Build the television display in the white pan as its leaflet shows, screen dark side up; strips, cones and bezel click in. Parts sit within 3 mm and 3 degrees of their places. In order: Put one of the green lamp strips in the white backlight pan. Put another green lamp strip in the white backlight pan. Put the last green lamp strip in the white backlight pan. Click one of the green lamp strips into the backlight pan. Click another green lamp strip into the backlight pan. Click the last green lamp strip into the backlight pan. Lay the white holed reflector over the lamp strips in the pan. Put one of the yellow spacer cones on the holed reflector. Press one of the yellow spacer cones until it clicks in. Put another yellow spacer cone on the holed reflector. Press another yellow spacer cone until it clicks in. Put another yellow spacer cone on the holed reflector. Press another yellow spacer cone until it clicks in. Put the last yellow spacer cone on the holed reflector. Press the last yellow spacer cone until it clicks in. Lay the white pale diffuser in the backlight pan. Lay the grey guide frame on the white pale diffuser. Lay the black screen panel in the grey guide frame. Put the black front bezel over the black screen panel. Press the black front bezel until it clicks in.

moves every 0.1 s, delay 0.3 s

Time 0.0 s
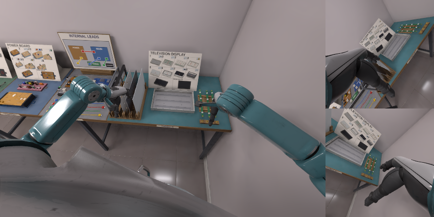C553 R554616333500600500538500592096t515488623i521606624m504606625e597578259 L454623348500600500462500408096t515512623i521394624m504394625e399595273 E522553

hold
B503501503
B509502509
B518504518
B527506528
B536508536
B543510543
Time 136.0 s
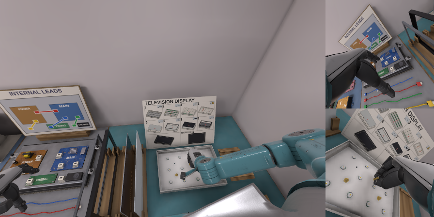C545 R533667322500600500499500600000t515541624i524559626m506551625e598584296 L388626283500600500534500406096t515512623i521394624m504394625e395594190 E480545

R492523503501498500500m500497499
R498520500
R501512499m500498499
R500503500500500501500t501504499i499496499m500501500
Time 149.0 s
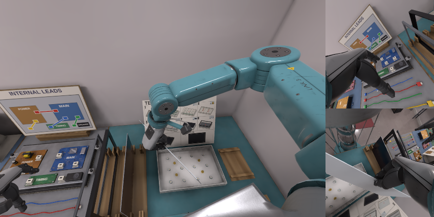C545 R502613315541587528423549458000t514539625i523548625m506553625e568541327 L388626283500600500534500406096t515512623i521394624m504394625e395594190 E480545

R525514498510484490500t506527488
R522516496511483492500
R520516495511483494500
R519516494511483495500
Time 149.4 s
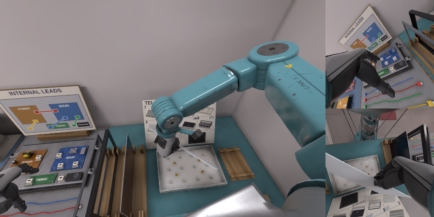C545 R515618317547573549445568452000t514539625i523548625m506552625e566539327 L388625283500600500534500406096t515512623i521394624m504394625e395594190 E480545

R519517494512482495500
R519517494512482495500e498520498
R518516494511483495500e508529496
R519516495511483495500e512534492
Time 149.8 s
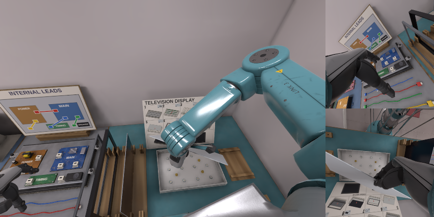C545 R523625316538559571464580452000t514539625i523548625m506552625e565542327 L388625283500600500534500406096t515512623i521394624m504394625e395594190 E480545

R519517495511482495500e516534490
R519517495511482495500e519532488
R519516495512483496500e521530486
R520516495512483496500e523526484
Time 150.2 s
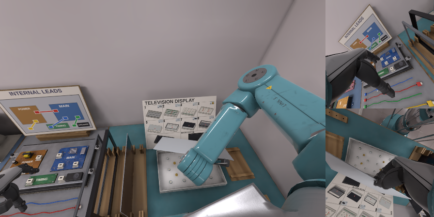C545 R531632314520544588482590459000t514539625i523549625m506552624e568554325 L388626283500600500534500406096t515512623i521394624m504394625e395594190 E480545

R517515496510485496500e523521484
R513511497507488497500e520515486
R508506499505493498500e514509491
R503503500
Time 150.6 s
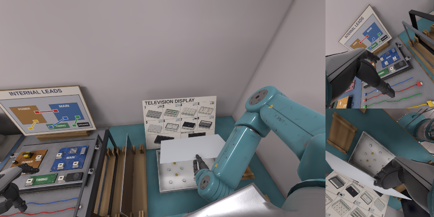C545 R538639312498528596498596472000t514539625i523549625m506552624e577567319 L388626283500600500534500406096t515512623i521394624m504394625e395595190 E480545

R500501500501499500500
hold
R500499500
Rt507528488m500491496
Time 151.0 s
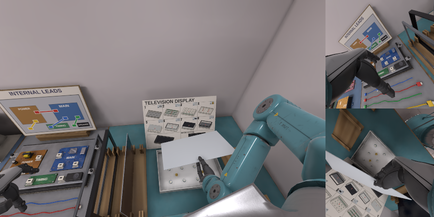C545 R541641312491522597502597478000t514539625i523549625m506552624e583571315 L388625283500600500534500406096t515512623i521394624m504394625e395594190 E480545

hold
hold
hold
hold
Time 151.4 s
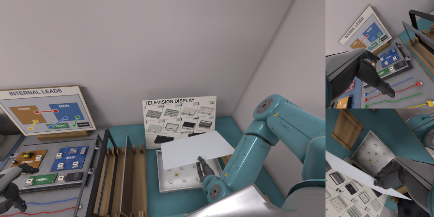C545 R541641312490523597502597478000t514539625i523549625m507552625e583571315 L388626283500600500534500406096t515512623i521394624m504394625e395594190 E480545

hold
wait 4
R498509494501501504500e503511493
R495519488502502508500e507523485
R494526484502503511500t506528487i499493497m498490495e509529478
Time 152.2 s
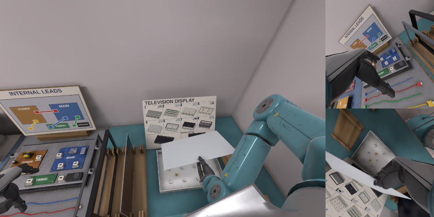C545 R541641312490523597502597478000t515539625i523549625m507552625e583571315 L388626283500600500534500406096t515512623i521394624m504394625e395594190 E480545

R494528483502502513500e510528475
R494525485502502511500e510524476
R495519488501501509500e508518480
R497510493e505509489
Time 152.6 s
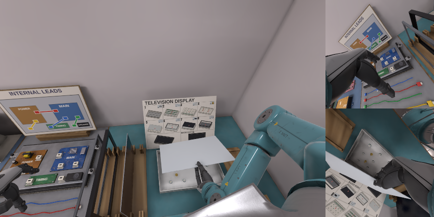C545 R539648308491520598492597479000t515539625i523549625m507552625e585579309 L388626283500600500534500406096t515512623i521394624m504394625e395594190 E480545

R500503498500500502500
R500500500
hold
hold
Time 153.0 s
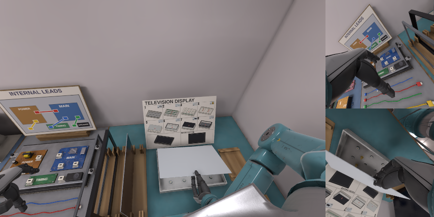C545 R537656303491517598479596481000t515539625i524549625m507553625e588587301 L388626283500600500534500406096t515512623i521394624m504394625e395594190 E480545

hold
hold
hold
Rt507529487i497494498
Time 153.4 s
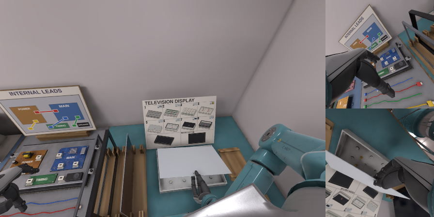C545 R537656303491517598478596481000t515539625i524549625m507553625e588587301 L388626283500600500534500406096t515512623i521394624m504394625e395594190 E480545

hold
R500500501
Ri497491496m499490495
hold
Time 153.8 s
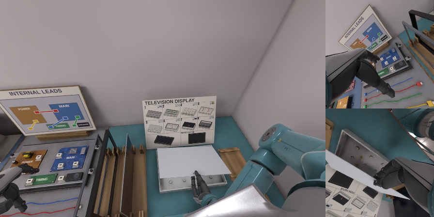C545 R537656303491517598478596481000t515539625i524550626m507553625e588587301 L388626283500600500534500406096t515512623i521394624m504394625e395594190 E480545

hold
R500498500501499498500
R500496500501498496500e503501497
R500495500501498496500e505501496
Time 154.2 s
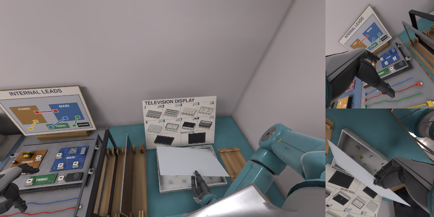C545 R537656303491517598478596481000t516541625i524552626m507553625e588587301 L388626283500600500534500406096t515512623i521394624m504394625e395594190 E480545

R501495500501498496500e505500496
R501495500501498496500e505500496
R501496500501498496500e504501496
R501496500501498496500e504501497
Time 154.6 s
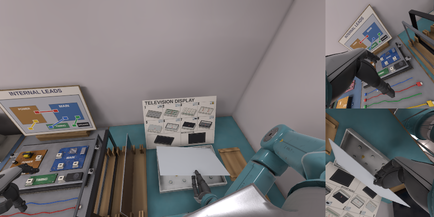C545 R537654303489517598484597481000t516541625i524552626m507553625e590587300 L388626283500600500534500406096t515512623i521394624m504394625e395594190 E480545

R501496501501499496500e504501497
hold
R500499500
hold
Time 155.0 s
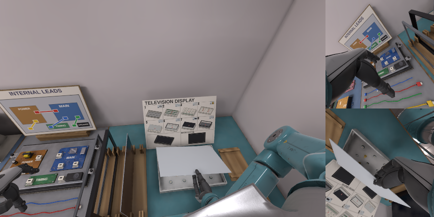C545 R537652303487517598490598482000t516541625i524553626m507553625e592587299 L388626283500600500534500406096t515512623i521394624m504394625e395594190 E480545

hold
hold
hold
hold
hold
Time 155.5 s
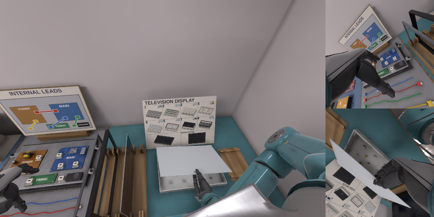C545 R537652303487517598492598482000t516541625i524553626m507553625e592587298 L388625283500600500534500406096t515512623i521394624m504394625e395594190 E480545

Rt504527487
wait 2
R501504500501499499500
R501509500501499497500
R500511500501500497500
R500510500501500498500
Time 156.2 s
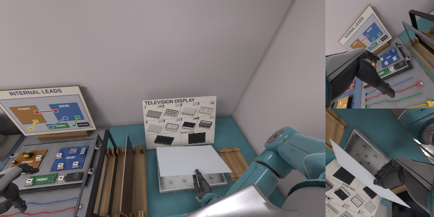C545 R537652303487517598492598482000t516541625i524553626m507553625e592587298 L388626283500600500534500406096t515512623i521394624m504394625e395594190 E480545

R500510500501500498500
R500510500
R502507500500500499500
R504505500501500498500
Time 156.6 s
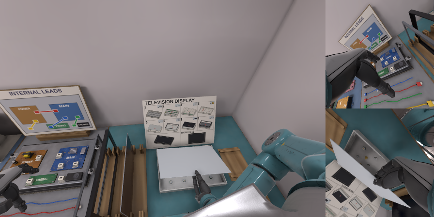C545 R538656303487516598495598483000t516541625i524553626m507553625e590589297 L388626283500600500534500406096t515512623i521394624m504394625e395594190 E480545

R503508498503500497500
R500511495504500497500
R498513491500500497500
R498514488494500498500
